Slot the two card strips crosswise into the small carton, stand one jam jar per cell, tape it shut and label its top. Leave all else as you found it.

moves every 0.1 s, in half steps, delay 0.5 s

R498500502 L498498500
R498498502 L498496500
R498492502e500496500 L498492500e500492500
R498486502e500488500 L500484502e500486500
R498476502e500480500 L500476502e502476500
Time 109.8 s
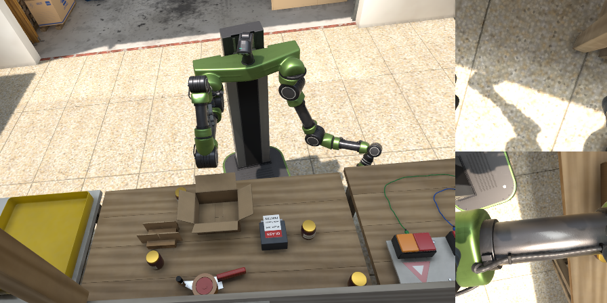C550 R444783545508599491496492400126t500425646i512574647m488574647e437801492 L655940534517596477404511476126t500575645i512426647m488426647e585886589

R498468502e500472500 L500466502e502468500
R498460502e500462500 L500458500e500458500
R498452502e500454500 L498450500e500450500
R498444502e500446500 L498442500e500444500
R498436502e500438500 L498434502e500442500
R498432502e500434500 L498430502e500442500
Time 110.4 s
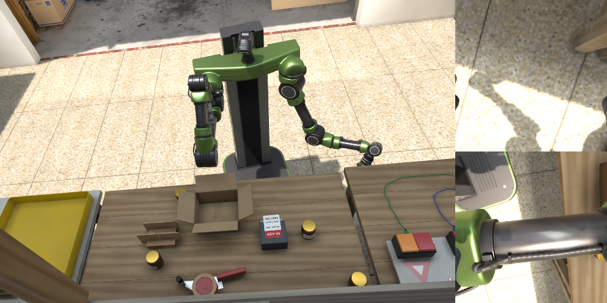C550 R444780545508599491496492400126t500425646i512574647m488574647e437800492 L655938534517596477404511476126t500575645i512426647m488426647e585884589

R498432502e500436500 L500432502e502442500
R498438502e500442500 L500436500e502442500
R498442502e500446500 L500440500e502442498
R498444502e500448500 L498442500e500442500
R496442502e500444500 L498440502e500442500
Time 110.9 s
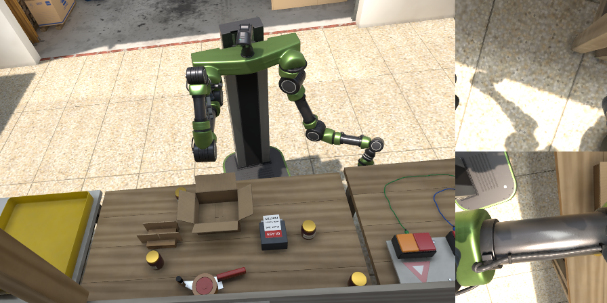C550 R444770545508599491496492400126t500425646i512574647m488574647e437790492 L655927534517596477404511476126t500575645i512426647m488426647e585875589

R496444502e500446500 L498442502e500442500
R496442502e500444500 L500440502e500442500
R498444502e502448500 L500442500e502442500
R498442502e502444500 L500440500e502442498
R498444502e502446500 L498442500e500442500
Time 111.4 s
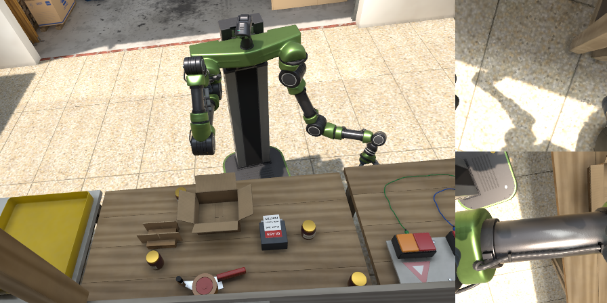C550 R444757545508599491496492400126t500425646i512574647m488574647e437777492 L655915534517596477404511476126t500575645i512426647m488426647e585863589

R498440502e502444500 L498440502e500442500
R498442502e502444500 L498440502e500442500
R498442502e502446500 L498442502e500442500
R498442502e500444500 L498440500e500442498
R498442502e500446500 L498440500e500442498
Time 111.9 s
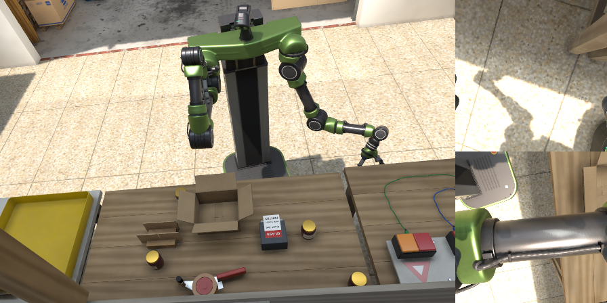C550 R444746545508599491496492400126t500425646i512574647m488574647e437766492 L655903534517596477404511476126t500575645i512426647m488426647e585852589

R498444502e500446500 L498440500e502442498
R496444502e500448500 L500442502e502442500
R496442502e500446500 L500440502e502442500
R496442502e500446500 L500442502e502442500
R498444502e502446500 L498442502e500442500
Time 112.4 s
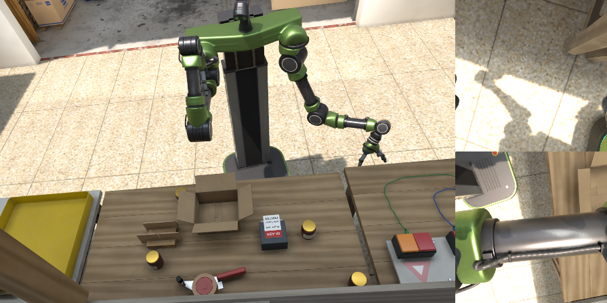C550 R444735545508599491496492400126t500425646i512574647m488574647e437754492 L655892534517596477404511476126t500575645i512426647m488426647e585841589

R498442504e502446500 L498442502e500442500
R498444504e502448500 L498442502e500442500
R498442502e502446500 L498440500e500442498
R498442502e502446500 L498440500e502442498
R498442502e502446500 L498440500e502442498
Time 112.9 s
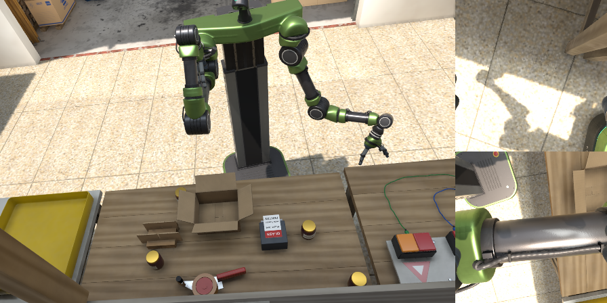C550 R444723545508599491496492400126t500425646i512574647m488574647e437743492 L655880534517596477404511476126t500575645i512426647m488426647e585829589

R496442502e500446500 L498440502e502442498
R496444502e500446500 L498442502e502442500
R496442502e500446500 L498442502e500442500
R498442502e502446500 L498442502e502442498
R498442502e502446500 L498442502e502442498
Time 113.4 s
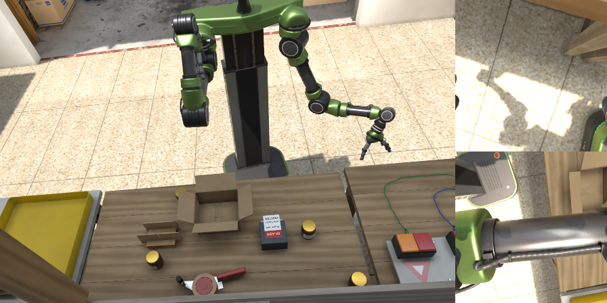C550 R444712545508599491496492400126t500425646i512574647m488574647e437732492 L655869534517596477404511476126t500575645i512426647m488426647e585818589

R498442502e502446500 L500440502e502442498
R498444504e502446500 L500442500e502442498
R498444504e500448500 L500442500e502442498
R496446504e500448500 L498444500e500442498
R496448502e500452500 L498446502e500442500
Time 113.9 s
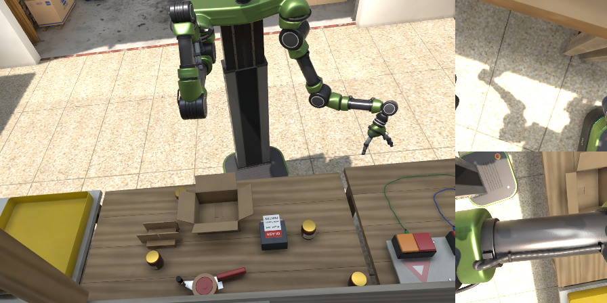C550 R444700545508599491496492400126t500425646i512574647m488574647e437720492 L655858534517596477404511476126t500575645i512426647m488426647e585807589

R496454502e500458500 L498452502e500442500
R498462502e502466500 L498460502e500452500
R498472502 L498470502e500464500
R498480502 L498480502e500478500
hold
